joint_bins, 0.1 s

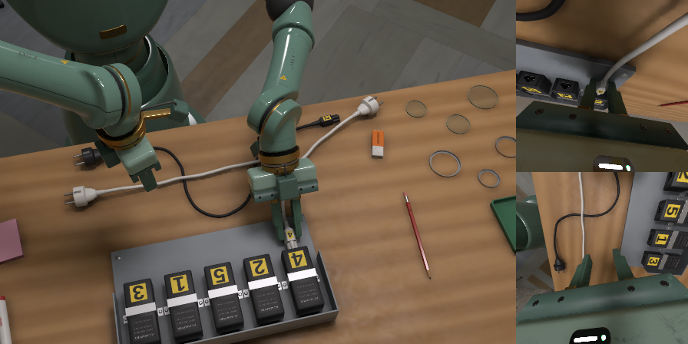R joints 113 13 -101 64 -104 100 -79, 611 -63 947, -1 10 -100, 99 12 0, 38. L joints 74 17 -57 63 58 -73 49, 748 141 829, 61 -11 -79, 18 98 0, 20. Torso joints 234. Camera 1150 -121 1768, -48 24 -84, 41 91 2

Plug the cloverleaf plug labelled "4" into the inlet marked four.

128 128 128 127 128 128 128 89 129 126 128 123 128 130 125 0 128
